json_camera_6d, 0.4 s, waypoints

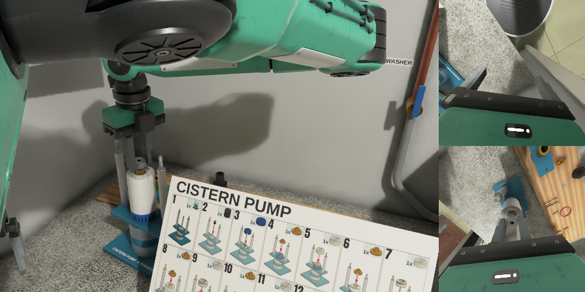R -163 28 752, -1 89 46, 71 -32 63, 26. L -387 204 602, -1 89 46, -93 16 -32, 110. Base. Camera 1402, 0 -89 -46
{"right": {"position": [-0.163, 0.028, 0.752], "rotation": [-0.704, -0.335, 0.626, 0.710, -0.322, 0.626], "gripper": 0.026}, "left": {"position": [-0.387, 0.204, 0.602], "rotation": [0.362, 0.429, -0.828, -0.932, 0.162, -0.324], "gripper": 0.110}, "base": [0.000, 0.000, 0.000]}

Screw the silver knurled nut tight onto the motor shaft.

{"right": {"position": [-0.163, 0.030, 0.753], "rotation": [-0.921, -0.184, 0.343, 0.389, -0.421, 0.819], "gripper": 0.000}, "left": {"position": [-0.387, 0.204, 0.602], "rotation": [0.362, 0.430, -0.827, -0.932, 0.163, -0.324], "gripper": 0.110}, "base": [0.000, 0.000, 0.001]}
